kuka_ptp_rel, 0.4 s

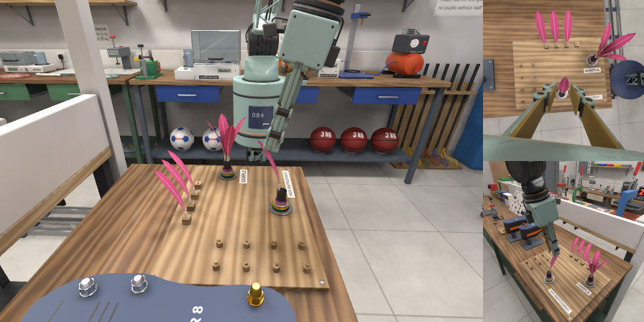R joints -5 42 91 -17 52 118, 850 -11 198, -5 -23 -97, -98 22 0, 37. Torso joints 167. Camera 1383 -77 411, -89 -1 -46, -2 100 0

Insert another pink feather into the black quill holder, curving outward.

PTP_REL {A1 4.62, A2 -2.13, A3 2.36, A4 -0.44, A5 -1.95, A6 -7.20}
